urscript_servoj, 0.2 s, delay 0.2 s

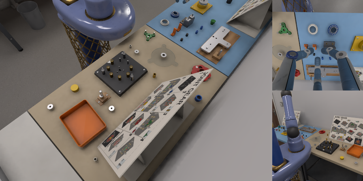R joints -50 23 2 105 -2 53 -9, 336 342 1016, 0 -2 -100, 48 88 -2, 24, tips 0 -21 146, 17 10 146, -17 10 147. Torso joints 583. Base. Camera 715 -445 1517, -30 36 -88, 73 68 3
servoj([-0.8688, 0.4061, 0.0339, 1.8306, -0.0291, 0.9214, -0.1488])
rq_move(211)
set_thumb([0.000, -0.021, 0.146])
set_index([0.017, 0.010, 0.146])
set_middle([-0.017, 0.010, 0.147])
set_torso([0.583])
set_base([0.000, 0.000, 0.0000])

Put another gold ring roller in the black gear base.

servoj([-0.7942, 0.3703, 0.0215, 1.9106, -0.0245, 0.8759, -0.2365])
rq_move(207)
set_thumb([0.000, -0.022, 0.146])
set_index([0.018, 0.011, 0.146])
set_middle([-0.018, 0.011, 0.147])
